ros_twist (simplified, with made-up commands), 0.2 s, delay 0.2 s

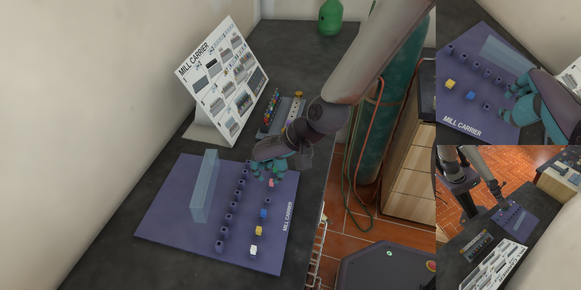R 492 133 99, 1 -1 -100, 100 7 1, 11, tips 15 28 124, 15 65 126, 6 43 74, -10 40 66, -21 39 60. Base. Camera 339 593 673, 38 -63 -68, -90 -41 -13

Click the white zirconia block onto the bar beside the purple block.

twist: {linear: {x: -0.016, y: 0.238, z: -0.014}, angular: {x: 0.04, y: 0.02, z: 0.05}}
gripper: {position: 0.010}
thumb: {thumb_x: 0.000, thumb_y: 0.000, thumb_z: 0.000}
index: {index_x: 0.000, index_y: 0.000, index_z: 0.000}
middle: {middle_x: 0.000, middle_y: 0.000, middle_z: 0.000}
ring: {ring_x: 0.000, ring_y: 0.000, ring_z: 0.000}
little: {little_x: 0.000, little_y: 0.000, little_z: 0.000}
cmd_vel: {linear: {x: 0.000, y: 0.000}, angular: {z: 0.00}}
